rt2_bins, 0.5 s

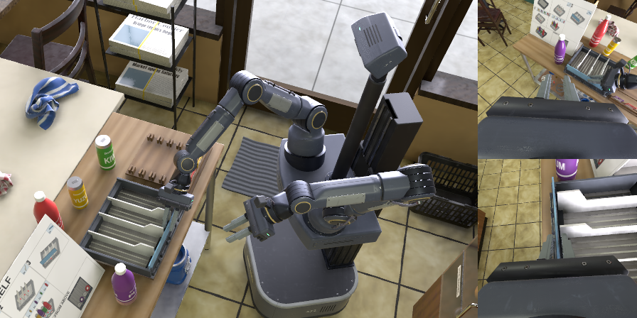R 615 143 894, 33 61 -72, 88 -47 0, 16. L 456 332 1137, 82 5 -58, 7 -100 0, 24. Base. Camera 656 1017 2383, -17 -59 -79, -98 18 8

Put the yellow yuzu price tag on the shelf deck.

0 120 128 153 128 128 125 217 127 98 115 128 127 119 122 128 128 128
